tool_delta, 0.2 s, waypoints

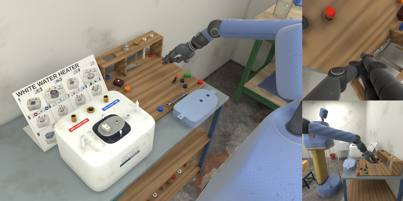R 180 1013 1371, -54 80 27, -84 -54 -6, 0, tips 0 21 172, 15 29 192, -15 29 192. Base. Camera 1113, 5 70 71, 100 -7 0

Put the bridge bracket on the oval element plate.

R458510531493493528500t500517485i500493499m500490498 B500500500
